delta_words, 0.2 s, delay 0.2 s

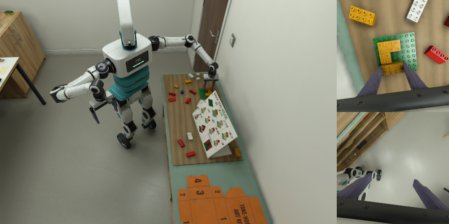R -362 1004 761, 0 100 0, -70 0 -71, 128. L 412 1295 1317, 0 100 0, -100 0 -5, 62. Base. Camera 1336, 2 78 62, 100 -3 0

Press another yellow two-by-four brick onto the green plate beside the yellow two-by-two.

R right 0 L right 1 down 5 near 3 close 10 B500500500
